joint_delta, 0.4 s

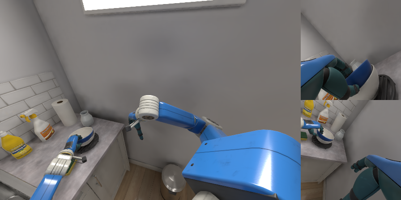R joints 35 54 -21 138 46 -105 58, 473 -187 284, 0 0 -100, 100 0 0, 96, tips 15 -12 123, 21 106 124, 4 106 125. L joints 25 20 -25 83 -6 -26 36, 726 107 110, 60 -14 -79, -77 17 -62, 11, tips 16 -33 123, 22 -59 125, 5 -60 125. Torso joints 783. Base. Head -33 31. Camera 129 -51 686, 71 -47 -52, -55 -84 0

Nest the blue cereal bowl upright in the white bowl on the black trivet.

L568552452517641356466501t500499499i500500500m500499500 B500500500
